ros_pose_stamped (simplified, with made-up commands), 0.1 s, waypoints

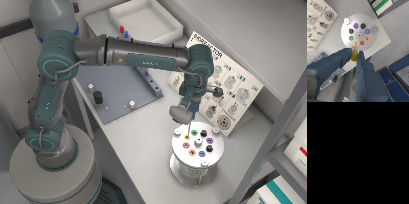R 318 -438 363, -1 0 -100, -99 -16 1, 17. Base. Camera -247 -668 1223, 50 34 -80, 56 -83 0
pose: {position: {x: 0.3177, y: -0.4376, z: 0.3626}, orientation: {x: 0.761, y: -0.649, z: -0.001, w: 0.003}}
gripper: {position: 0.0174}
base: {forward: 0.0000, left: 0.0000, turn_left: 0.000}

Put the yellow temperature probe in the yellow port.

pose: {position: {x: 0.3190, y: -0.4370, z: 0.3480}, orientation: {x: 0.760, y: -0.649, z: -0.001, w: 0.003}}
gripper: {position: 0.0085}
base: {forward: 0.0000, left: 0.0002, turn_left: 0.000}
